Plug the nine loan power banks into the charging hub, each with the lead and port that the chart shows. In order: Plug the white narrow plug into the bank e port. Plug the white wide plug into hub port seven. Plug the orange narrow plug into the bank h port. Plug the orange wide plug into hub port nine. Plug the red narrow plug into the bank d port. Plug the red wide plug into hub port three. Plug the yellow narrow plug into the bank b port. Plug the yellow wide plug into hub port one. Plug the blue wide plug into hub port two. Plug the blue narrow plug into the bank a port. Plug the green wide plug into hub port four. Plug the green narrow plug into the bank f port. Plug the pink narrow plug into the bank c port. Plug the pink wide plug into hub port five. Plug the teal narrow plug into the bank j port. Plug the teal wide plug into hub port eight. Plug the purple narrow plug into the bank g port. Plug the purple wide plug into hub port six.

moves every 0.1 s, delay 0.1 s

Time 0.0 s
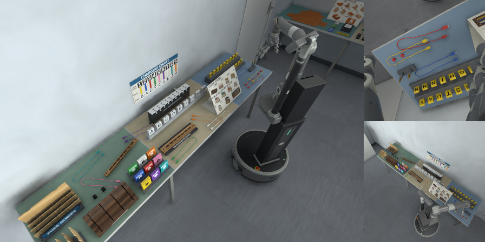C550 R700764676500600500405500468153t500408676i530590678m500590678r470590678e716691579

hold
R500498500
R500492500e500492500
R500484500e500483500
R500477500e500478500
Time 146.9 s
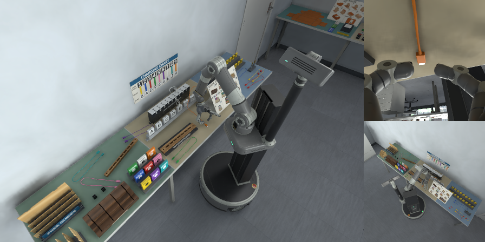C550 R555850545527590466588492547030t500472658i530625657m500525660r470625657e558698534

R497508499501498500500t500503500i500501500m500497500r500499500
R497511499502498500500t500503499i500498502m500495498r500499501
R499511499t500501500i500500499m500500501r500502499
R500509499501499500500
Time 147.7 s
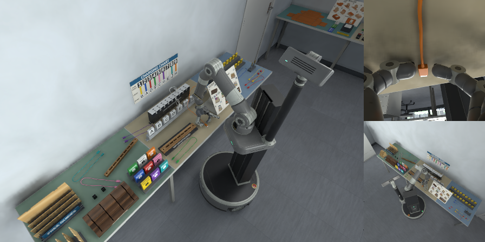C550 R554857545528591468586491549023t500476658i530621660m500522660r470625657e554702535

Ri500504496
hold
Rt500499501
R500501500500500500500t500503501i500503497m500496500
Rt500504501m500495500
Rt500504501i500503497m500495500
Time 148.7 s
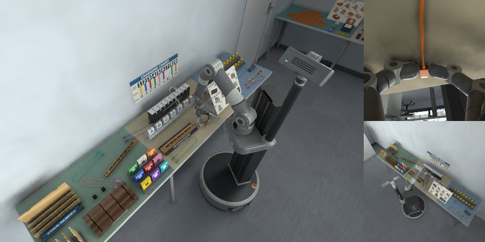C550 R554857545527591468586491549011t500481658i530621660m500515660r470625657e554702536

Rt500501499m500496498
Rt500506496i500500499m500489493r500497503
Rt500510494i500497503m500481488r500493506
Rt500512493i500494505m500479486r500491508
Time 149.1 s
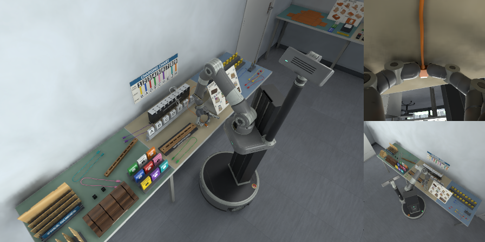C550 R554857545527591468586491549009t500482658i530620661m500514661r470625657e554702536

Rt500514492i500493506m500478486r500492507
Ri500491506r500492506
Rt500514492i500491506r500492506
Rr500494504
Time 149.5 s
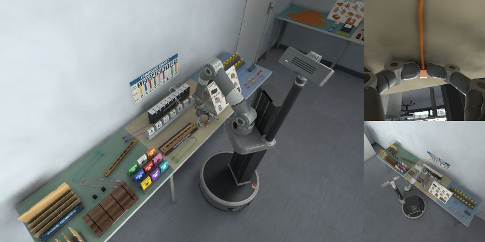C550 R554857545528591469587491549009t500482658i530617664m500513660r470614666e554702535

R501500499
R501488500499500502500i500492505e513489501
R501473500499501505500i500492505r500497501
R502458501499504511500t500513492i500492505m500480488r500495503
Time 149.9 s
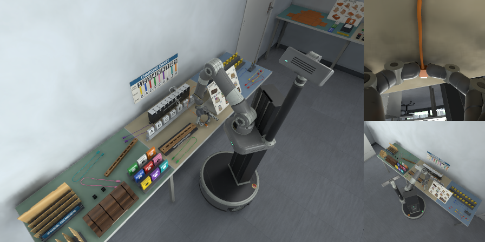C550 R554855545527591469587491549009t500481658i530611667m500513660r470608670e556700535

R503451500498506517500t500514491i500492505m500479486r500495503
R504450500499507521500i500492505r500494503
R504451500501509523500i500492504m500479487r500496502
R503450500501508525500i500495502e555467465
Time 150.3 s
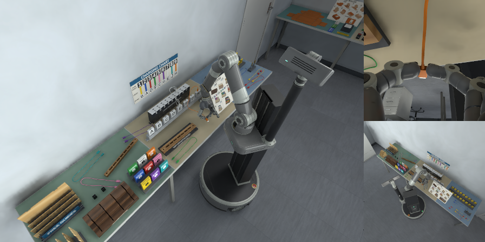C550 R555835545503594467590512543008t500481658i530602673m500513660r470602673e578683528

R503448500500505526500r500497501
R503447500500499526500i500497501
R502446501503491525500
R501447501506484524500r500497501
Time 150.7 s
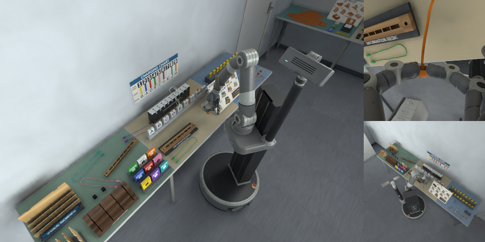C550 R555813545467589470582543538008t500481658i530596675m500513660r470598675e599671512

R501451500509481521500
R501454501513481519500
R501455501515482519500
R501456502516484519500
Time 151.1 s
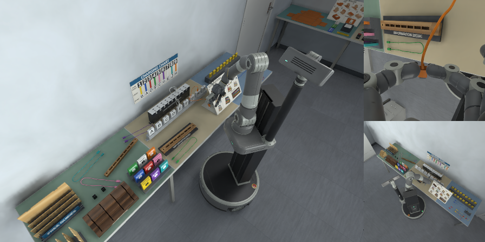C550 R555791545447580472552557564008t500481658i530595676m500513660r470595676e607666495

R500456507518486519500
R498457517520492520500
R496460529521499520500
R494468541520505518500
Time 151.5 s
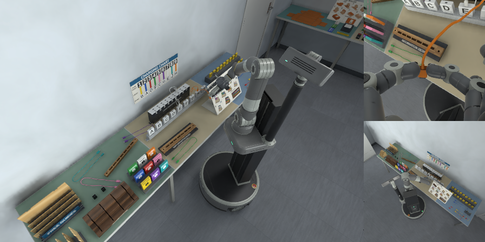C550 R555771549431570482523545586008t500481658i530595676m500513660r470595676e610666481

R492478552518511515500
R490485557515516513500
R490487558512520511500
R490490558508523510500t500515491m500478486
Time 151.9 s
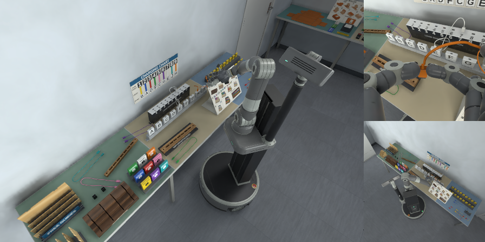C550 R551760570416554510528526593008t500481658i530595676m500513660r470595676e611666483

R490495558503525509500
R489504558499526507500
R488515557497524504500
R489527553499518498500
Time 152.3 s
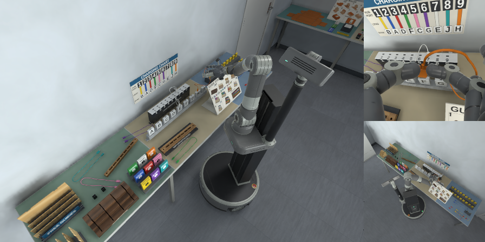C550 R547758596419542541554526580008t500482658i530595676m500513660r470595676e608666492

R490536548501510489500
R491541545503504484500
R491543544504501483500
R491544543503500487500e483519548
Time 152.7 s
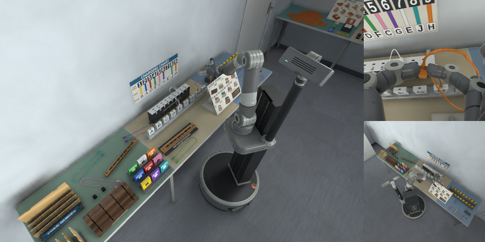C550 R543772618432551553569518570008t500482659i530595676m500513660r470595676e602670510

R492544543501501493500e485524552
R484535542502497492500
R468521539506490484500
R456512535508489485500
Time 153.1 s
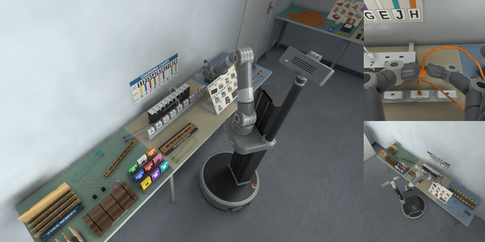C550 R539790637439559553568505573008t500482659i530595676m500513660r470595676e595680531

R453510530508494495500
R459515518504499505500
R465520502500504512500
R469525488497508513500
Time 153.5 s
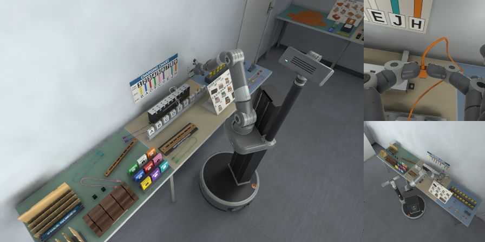C550 R520796650439560552560492580008t500482659i530595676m500513660r470595676e586689542

R471533477494509508500
R474536474493508504500e474511499
R481534479496505501500e477512500
R490525488498502500500
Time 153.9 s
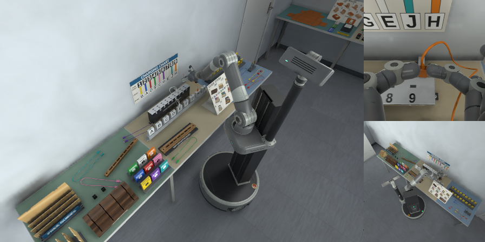C550 R508809642438556554569506572008t500482659i530595676m500513660r470595676e576695545

R496513495t500513493i500499501m500481489r500498501
Rt500509495i500497501m500486493r500497501
Rt500508496i500498501m500488494r500498501
Ri500499500
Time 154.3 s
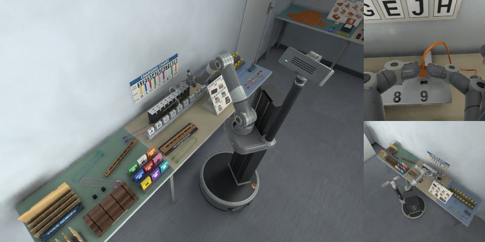C550 R505816639439557555570508571008t500482659i530594677m500513660r470594676e572698545

Ri500501499r500501500
hold
hold
hold
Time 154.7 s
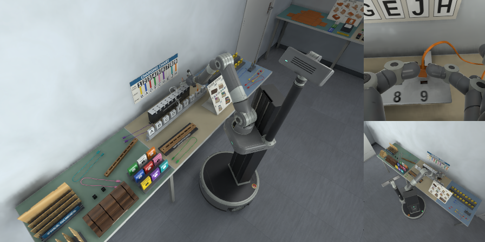C550 R505816639439557554570508571008t500481659i530593677m500512661r470594677e572698545

hold
hold
R501500498502498499500
R502501497503495497500
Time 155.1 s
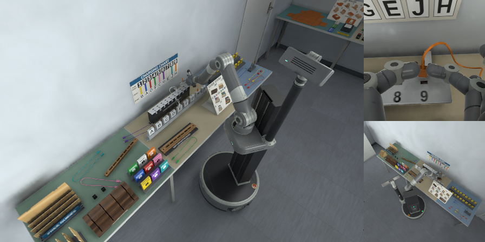C550 R505816639439557554570508571008t500481659i530593676m500512661r470594677e572698545

R503502497503494497500
R503503498502495498500i500501500
R502504498501497499500t500510494m500486492r500501500
R500504499t500508495m500488494
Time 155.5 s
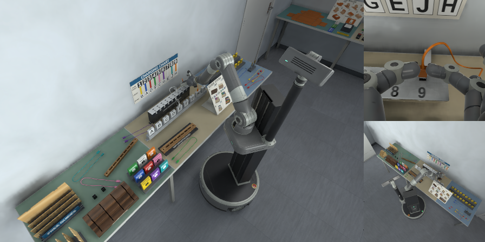C550 R506816638437558552565502576008t500481659i530594676m500512661r470594677e573698546

R500503500
R500502500r500499500
R500503500
hold
